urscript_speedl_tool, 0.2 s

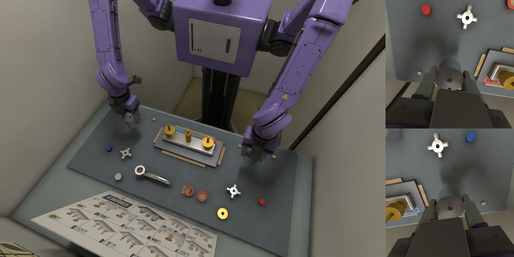R -253 615 459, 0 100 0, -93 0 36, 52. L 195 613 297, 1 100 0, -93 1 36, 52. Base. Camera 744, -1 83 55, 100 2 0

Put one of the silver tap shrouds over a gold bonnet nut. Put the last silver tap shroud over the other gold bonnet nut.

speedl(in_tool([-0.023, -0.192, -0.092, 0.00, 0.00, 0.00]), a=5) # right
rq_move(130) # right
speedl(in_tool([-0.015, 0.202, -0.094, 0.00, 0.00, 0.00]), a=5) # left
rq_move(131) # left
set_base([0.000, 0.000, 0.00])
